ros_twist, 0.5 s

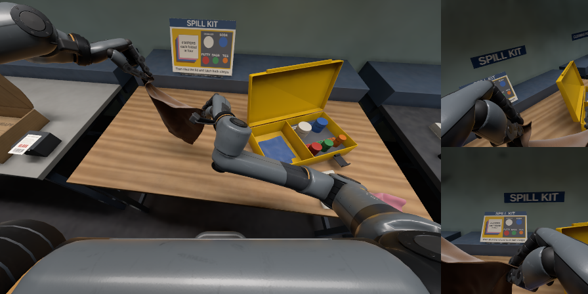R 524 55 305, 47 55 -69, 88 -34 33, 0, tips 16 38 124, 24 49 124, 6 48 125, -14 43 56. L 575 234 415, 11 -52 -85, -89 33 -32, 0, tips 15 -37 124, 24 -48 124, 6 -48 125, -14 -42 56. Base. Head 0 55. Camera 122 0 660, 57 0 -82, 0 -100 0

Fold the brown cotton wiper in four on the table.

right_twist: {linear: {x: -0.109, y: -0.024, z: 0.023}, angular: {x: -0.48, y: -0.03, z: -0.03}}
right_gripper: {position: 0.000}
right_thumb: {thumb_x: 0.000, thumb_y: 0.000, thumb_z: 0.000}
right_index: {index_x: 0.000, index_y: 0.000, index_z: 0.000}
right_middle: {middle_x: 0.000, middle_y: 0.000, middle_z: 0.000}
right_ring: {ring_x: 0.000, ring_y: 0.000, ring_z: 0.000}
left_twist: {linear: {x: -0.047, y: 0.011, z: -0.069}, angular: {x: -0.19, y: 0.31, z: -0.24}}
left_gripper: {position: 0.000}
left_thumb: {thumb_x: 0.000, thumb_y: 0.000, thumb_z: 0.000}
left_index: {index_x: 0.000, index_y: 0.000, index_z: 0.000}
left_middle: {middle_x: 0.000, middle_y: 0.000, middle_z: 0.000}
left_ring: {ring_x: 0.000, ring_y: 0.000, ring_z: 0.000}
cmd_vel: {linear: {x: 0.000, y: 0.000}, angular: {z: 0.000}}
head: {pan: 0.00, tilt: 0.00}
